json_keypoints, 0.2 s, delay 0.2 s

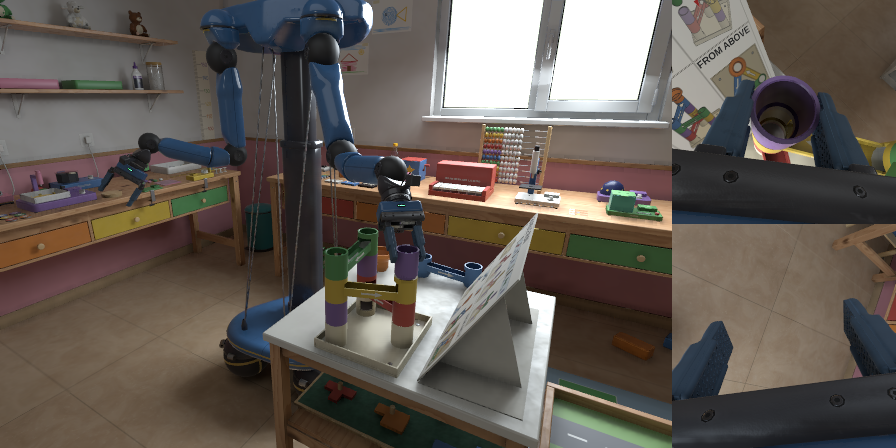R 452 -431 204, 53 -31 -79, 41 -72 56, 94. L 562 673 224, 64 41 -65, 54 -84 0, 49. Base. Camera 1300 874 543, -85 -42 -32, -45 89 0
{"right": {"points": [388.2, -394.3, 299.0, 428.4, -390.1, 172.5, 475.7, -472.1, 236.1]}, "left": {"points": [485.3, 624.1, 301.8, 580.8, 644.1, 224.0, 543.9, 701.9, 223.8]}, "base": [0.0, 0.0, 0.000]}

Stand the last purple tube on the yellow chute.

{"right": {"points": [388.9, -393.4, 299.1, 429.0, -389.3, 172.5, 476.3, -471.2, 236.1]}, "left": {"points": [486.3, 624.6, 290.7, 579.0, 648.7, 212.6, 547.4, 698.2, 212.5]}, "base": [0.1, 0.0, 0.000]}
